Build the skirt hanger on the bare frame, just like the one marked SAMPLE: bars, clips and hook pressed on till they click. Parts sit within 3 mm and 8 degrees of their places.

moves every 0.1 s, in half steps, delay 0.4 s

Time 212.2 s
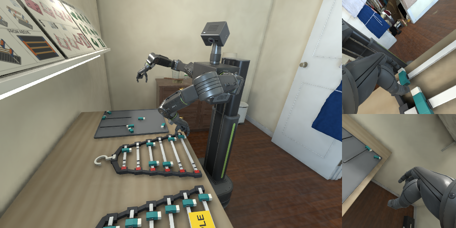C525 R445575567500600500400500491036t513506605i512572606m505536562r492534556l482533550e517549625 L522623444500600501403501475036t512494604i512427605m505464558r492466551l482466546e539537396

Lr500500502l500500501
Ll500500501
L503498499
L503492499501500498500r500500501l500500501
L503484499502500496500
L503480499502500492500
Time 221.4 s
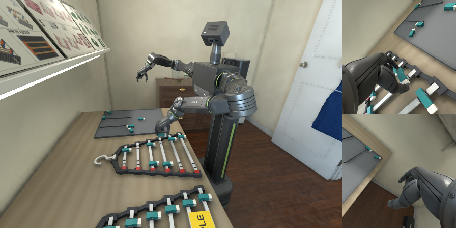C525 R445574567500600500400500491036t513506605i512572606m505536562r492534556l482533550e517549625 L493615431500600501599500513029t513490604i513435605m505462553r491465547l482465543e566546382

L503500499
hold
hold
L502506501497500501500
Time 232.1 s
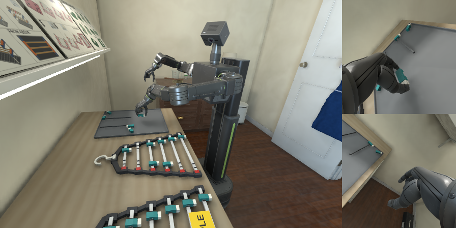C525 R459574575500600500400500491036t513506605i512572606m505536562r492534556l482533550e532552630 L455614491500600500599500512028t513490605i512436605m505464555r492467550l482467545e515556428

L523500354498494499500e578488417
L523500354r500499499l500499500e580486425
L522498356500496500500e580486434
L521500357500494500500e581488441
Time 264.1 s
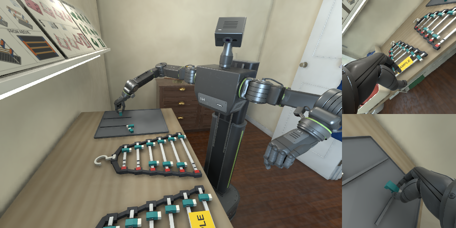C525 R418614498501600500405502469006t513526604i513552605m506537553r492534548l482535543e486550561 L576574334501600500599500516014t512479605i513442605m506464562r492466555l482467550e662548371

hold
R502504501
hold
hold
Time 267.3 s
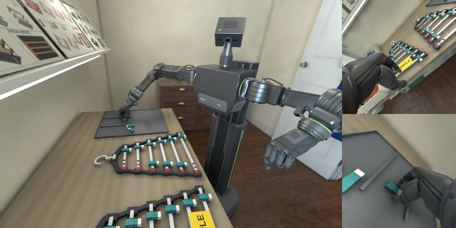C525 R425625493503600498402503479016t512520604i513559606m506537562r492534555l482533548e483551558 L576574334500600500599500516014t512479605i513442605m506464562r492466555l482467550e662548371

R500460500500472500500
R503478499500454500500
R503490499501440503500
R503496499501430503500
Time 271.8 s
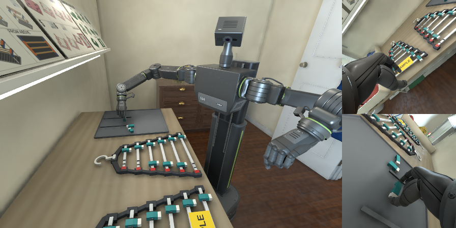C525 R426620490500600500519500402026t513513605i512567605m506537558r492534552l483533547e477551551 L576574334501600500599500516014t512479605i513442605m506464562r492466555l482467550e662548371

R538494382498552499500e469488456
R537496386497550501500e464486445
R537498388497548501500m500501499r500501499l500501499e462490435
R535498387497550501500e459488419
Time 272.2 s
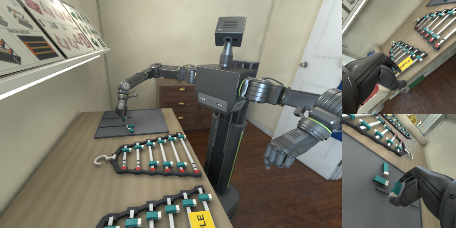C525 R430614475500600501495501400026t513514604i513568605m506537555r492533550l482533545e476549550 L576574334501600500599500516014t512479605i513442605m506464562r492466555l482467550e662548371

R534498384498552499500
R537498375498558499500
R540498365497562501500r500501499l500501500
R544498358497566501500
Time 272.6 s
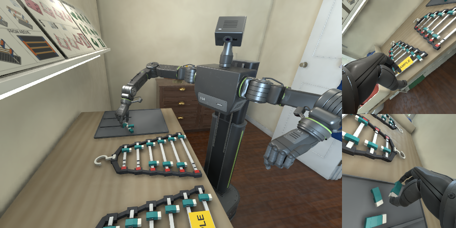C525 R436614454500600501464501407026t513514604i513568605m506537553r492533549l482533544e470547541 L576574334501600500599500516014t512479605i513442605m506464562r492466555l482467550e662548371

R543498355497566501500e485512327
R543498355497566501500e503512318
R542500361497564501500r499501499e523504311
R540502374499558502500e539490324
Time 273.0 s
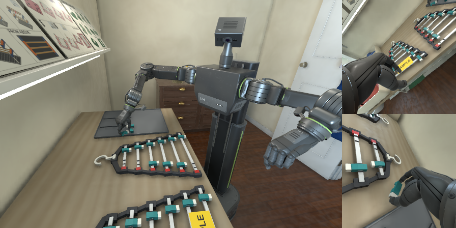C525 R443614432501600501436501424027t513514604i513568605m506538553r492534548l482534543e463547522 L576574334501600500599500516014t512479605i513442605m506464562r492466555l482467550e662549371

R534506393499550502500e550486345
R525516423499538502500e549488381
R516528452500526500500e539496419
R507526479e524502454
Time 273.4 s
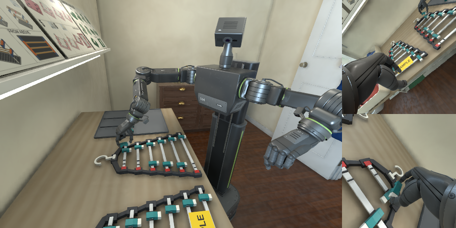C525 R450614406501600500411501454027t513514604i513568605m506538553r492535547l482535543e462549490 L576575334501600500599499516014t512479605i513442605m506464562r492466555l482467550e662549371

R501518494e512504477
R500508500
R501502503497500501500
R501500503
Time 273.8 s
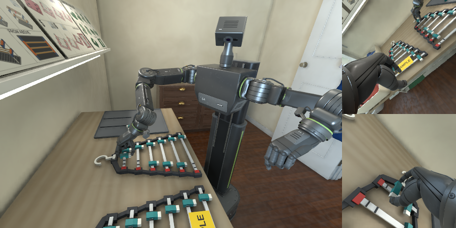C525 R455617390500600500402500478027t513514604i513568605m506538553r491536547l482535543e470547467 L577574334500600500599500516014t512479605i513442605m506464562r492466555l482467550e662548371

hold
hold
hold
hold
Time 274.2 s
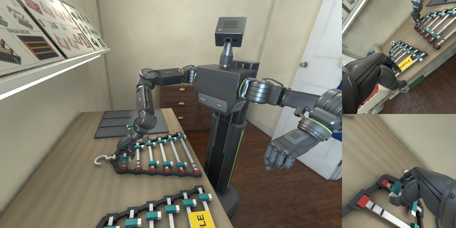C525 R455619388500600499402500480027t513514604i513568605m506538553r491536547l482535543e472547464 L576574334500600500599500516014t512479605i513442605m506464562r492466555l482467550e662549371

R499498506
hold
R498498504
hold
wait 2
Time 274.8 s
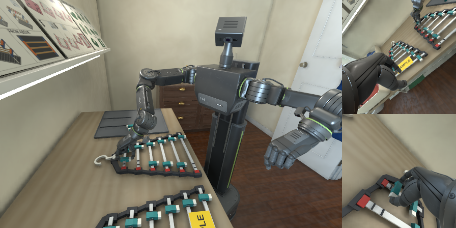C525 R455619388500600499402500480027t513514604i513568605m506538553r491536547l482535543e471547465 L576574334500600500599500516014t512479605i513442605m506464562r492466555l482467550e662549371

R499504502506502501500
R500510500511502501500
R500514500
R502514501 L501498503
R501512503
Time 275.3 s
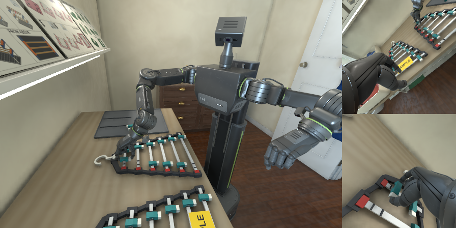C525 R455619389500600499402500480027t513514604i513568605m506538553r491536547l482535543e471547465 L576574334500600500599500516014t512479605i513442605m506464562r492466555l482467550e662549371

R501510503t501512498i501488498
Rt500504500i500496500
Rt500499500i500501500
Rt500499500i500501500
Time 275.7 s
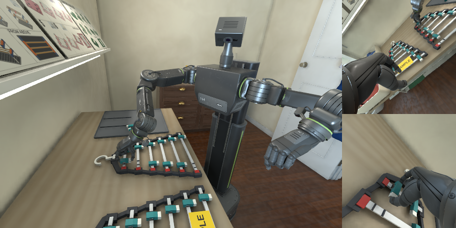C525 R455622388500600504402501481027t513514604i513568605m506538553r491536547l482535543e473549462 L576575334500600500599500516014t512479605i513442605m506464562r492466555l482467550e662549371

Rt500498500i500502500
Rt500498500i500502500
Rt500496500i500504500
Rt500495500i500503500m500499502r500500501l500500501
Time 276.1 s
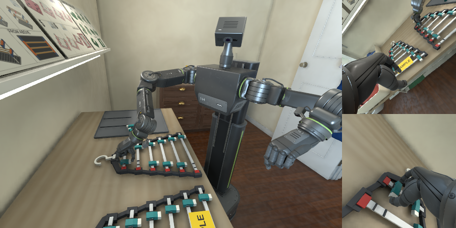C525 R455623388500600504402500481029t512512605i513569605m506538553r491536547l482535543e473550462 L576574334500600500599500516014t512479605i513442605m506464562r492466555l482467550e662549371

Ri500501500m500499505r500499503
Ri500499500r500498506l500498504
Rm500500505l500499503
Rm500500505r500500503l501498503
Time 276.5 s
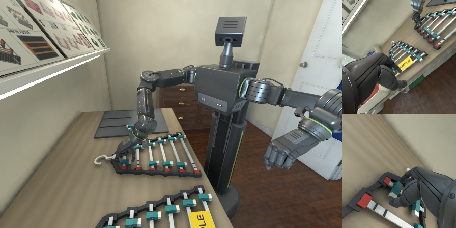C525 R455623388500600504402500481033t512509605i513573605m506538553r491536547l482535543e473550462 L576574334500600500599500516014t512479605i513442605m506464562r492466555l482467550e662549371

Rr500501503l501499503
Rr500500502
hold
Rr500500501l500500501
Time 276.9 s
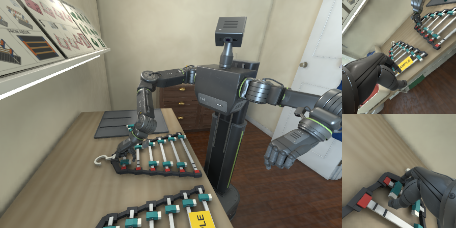C525 R455623388500600504402500481036t512506605i513572605m506537559r491534552l481534547e473550462 L576574334500600500599500516014t512479605i513442605m506464562r492466555l482467550e662549371

Rr500500501
R500490504499500502500
R500482504498500504500
R498476504497500505500
R495476502496500507500
R484482501497500510500
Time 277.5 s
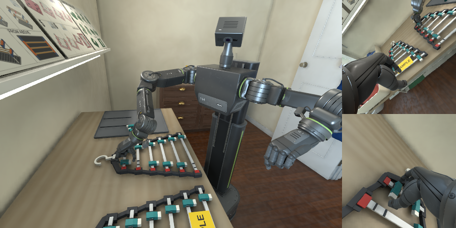C525 R455623388500600504402500481036t512506605i513572605m506537562r491534555l482533550e473550462 L576574334500600500599500516014t512479605i513442605m506464562r492466555l482467550e662549371

R471488498496500512500
R459492496495500513500
R454496496493500512500e502500496
R461500497494500511500
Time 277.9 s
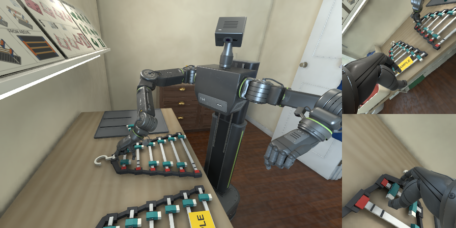C525 R454620388497600502402497481036t512506605i513572605m506537562r491534555l482533550e473548463 L576574334500600500599500516014t512479605i513442605m506464562r492466555l482467550e662549371

R474502498496500507500
R487508500
R495516502
R498520504
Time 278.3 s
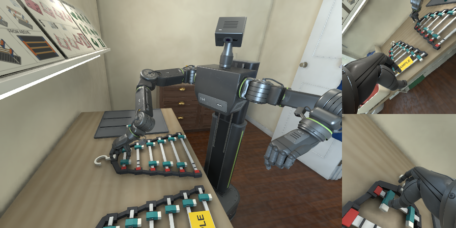C525 R448618387490599500402490481036t512506605i513572605m506537562r491534555l482533550e473548463 L576574334500600500599500516014t512479605i513442605m506464562r492466555l482467550e662549371

R500526504
R498528504499500502500
hold
Rt501500501 L496500500500500500500
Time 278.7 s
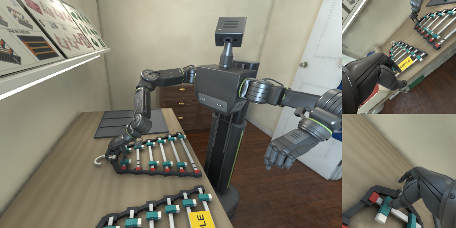C525 R444619387487599498403486482036t512506604i513572605m506537562r491534555l482533550e473549462 L577574334500600500599500516014t512479605i513442605m506464562r492466555l482467550e662549371

R498526504
hold
Rt502499501
R496518503
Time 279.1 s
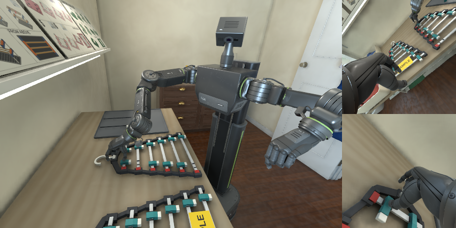C525 R445620387487599497403487482035t512507604i513572605m506537562r491534555l482533550e473550462 L577574334500600500599500516014t512479605i513442605m506464562r492466555l482467550e662549371

R496508503
R497498501
R499490502t501498500
R501490503
R503490504t501500500
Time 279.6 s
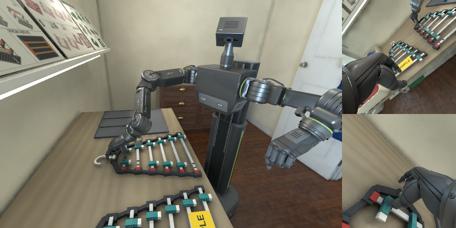C525 R444620387488599497402488482035t512507604i513572605m506537562r491534555l482533550e473550463 L577574334500600500599500516014t512479605i513442605m506464562r492466555l482467550e662549371

Rt500501500
hold
Rt499501500
Rt499500500i500501500
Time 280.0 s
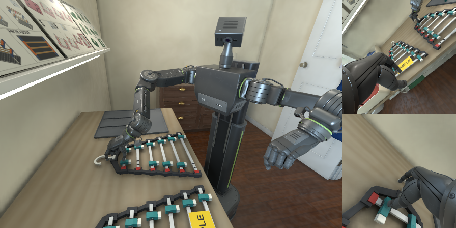C525 R444619387487599498403486482037t513505605i513572605m506537562r491534555l482533550e473549463 L576575334500600500599500516014t512479605i513442605m506464562r492466555l482467550e662549371

R501494507
R500488518t500499500
R497482539499500497500
R496480563500498496500e471470555
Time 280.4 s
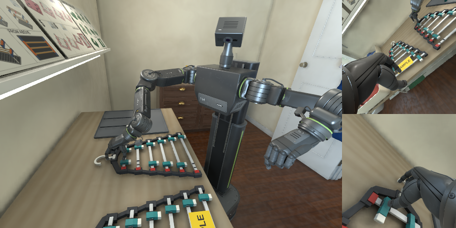C525 R444618387486599498403486482036t513506605i513572605m506537562r491534555l482533550e473548463 L576574334500600500599500516014t512479605i513442605m506464562r492466555l482467550e662549371

R494484596e462464580
R492492622501498494500
R491496640502498492500
R491498649502498492500
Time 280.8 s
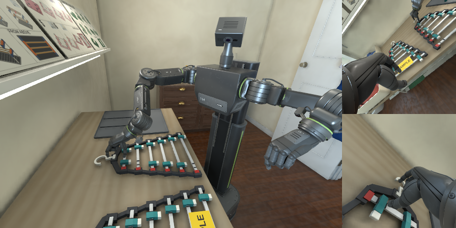C525 R444616390487599497403486482037t513505605i513573605m506537562r491534555l482533550e471547466 L577574334500600500599500516014t512479605i513442605m506464562r492466555l482467550e662549371

R492500652502498492500e479484638
R492500652502498492500e490488642
R492500652502498492500e503490649
R494500653504498493500e515500651
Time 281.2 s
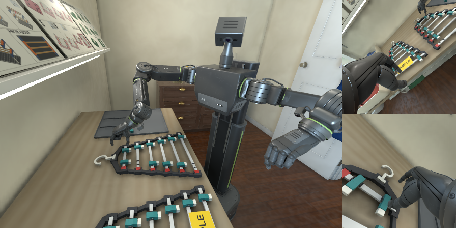C525 R443615411490599497403490480037t513505605i513573605m506537562r491534555l482533550e464541483 L576574334500600500599500516014t512479605i513442605m506464562r492466555l482467550e662549371

R493500650504498493500e529520658
R494500648502498492500e546534658
R494502635502498492500e555540644
R495506617501498494500e558536621
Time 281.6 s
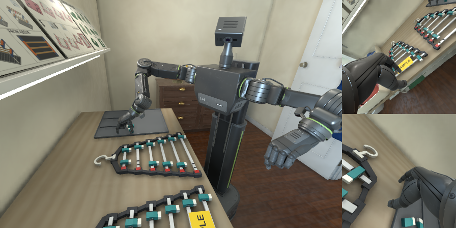C525 R441615438494600498403494478037t513505605i513573605m506537562r491534555l482533550e461539509 L576574334500600500599500516014t512479605i513442605m506464562r492466555l482467550e662549371

R495514586503498495500
R496524559
R498522530
R500516513
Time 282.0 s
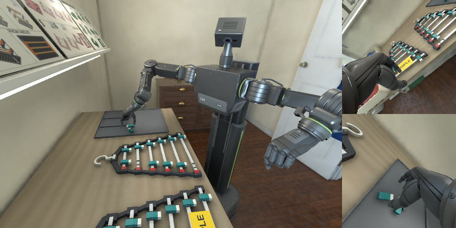C525 R440615463498600499403498477037t513505605i513573605m506537562r491534555l482533550e468544537 L576574334500600500599500516014t512479605i513442605m506464562r492466555l482467550e662549371

hold
hold
R502500501
hold
